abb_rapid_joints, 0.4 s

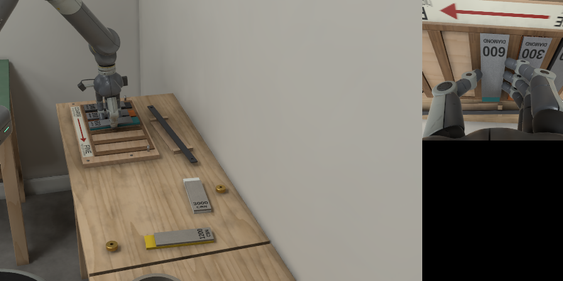R joints -43 31 9 108 -22 45 -66, 404 401 47, 5 1 -100, -40 92 -1, 44, tips 0 -34 175, 30 33 178, 0 33 178, -30 33 178. Torso joints 750. Base. Camera 871 -1307 911, -6 88 -47, 100 9 4
MoveAbsJ [-42.7,31.3,9.3,108.5,-22.5,45.4,-66.3], vmax, fine, tool0;
g_MoveTo 43.8;
Set_thumb [0.0,-34.4,175.1];
Set_index [30.3,32.7,177.8];
Set_middle [0.0,32.7,177.9];
Set_ring [-30.3,32.6,178.0];
Set_torso [750.4];
Set_base [0.0,0.0,0.0];

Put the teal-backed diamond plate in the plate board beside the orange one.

MoveAbsJ [-41.0,31.5,10.5,108.6,-21.1,45.5,-68.3], vmax, fine, tool0;
g_MoveTo 29.3;
Set_thumb [0.0,-8.1,165.7];
Set_index [30.3,19.1,173.8];
Set_middle [0.0,16.7,172.9];
Set_ring [-30.3,16.0,173.6];
Set_base [-0.1,0.0,0.0];
